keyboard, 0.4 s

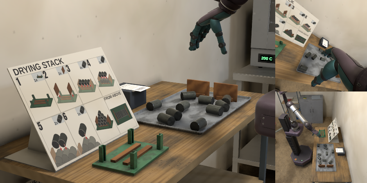R 217 225 1419, 0 100 0, -74 0 67, 96, tips 15 -12 123, 21 106 124, 4 106 125, -13 107 122, -28 104 102. Base. Camera 502, 0 25 97, 100 1 0

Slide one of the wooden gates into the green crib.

> d2 f1 w4 B 32 -86 8.2
